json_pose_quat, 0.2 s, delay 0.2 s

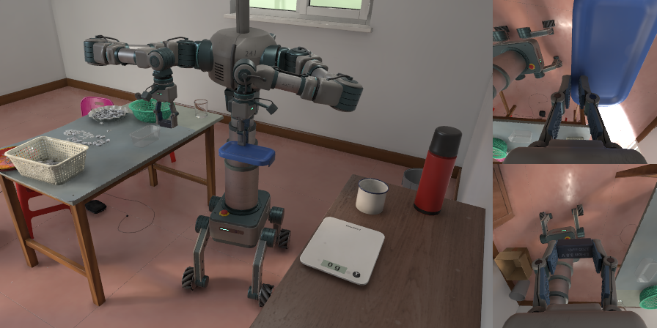R 384 -164 961, 0 -1 -100, -15 -99 1, 49. L 444 134 960, 1 0 -100, 99 -14 1, 11. Base. Camera 1527 449 1480, -85 -24 -47, -28 96 2
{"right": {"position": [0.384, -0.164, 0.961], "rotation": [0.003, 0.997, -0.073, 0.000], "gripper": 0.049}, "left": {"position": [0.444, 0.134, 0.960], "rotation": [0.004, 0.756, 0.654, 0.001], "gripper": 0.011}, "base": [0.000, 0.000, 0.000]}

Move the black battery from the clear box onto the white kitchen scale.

{"right": {"position": [0.383, -0.164, 0.961], "rotation": [0.001, 0.997, -0.073, 0.001], "gripper": 0.039}, "left": {"position": [0.444, 0.133, 0.960], "rotation": [0.004, 0.756, 0.654, 0.003], "gripper": 0.000}, "base": [0.003, 0.002, 0.043]}
